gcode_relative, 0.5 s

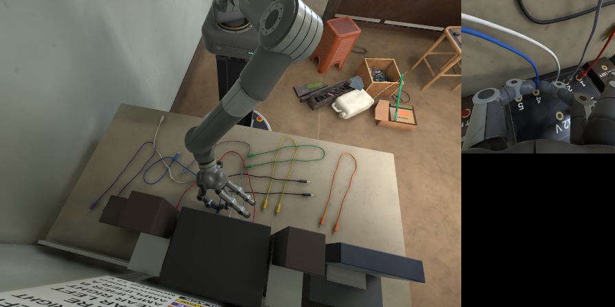R 667 79 47, 57 32 -76, -3 93 37, 4, tips 0 -17 159, 30 126 156, 0 10 161, -30 123 158. Base. Camera 817 158 863, -42 -10 -90, -22 98 0

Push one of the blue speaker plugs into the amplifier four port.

G91 G1 X15.6 Y-0.2 Z0.5 A0.0 B0.1 C0.5 S0.0
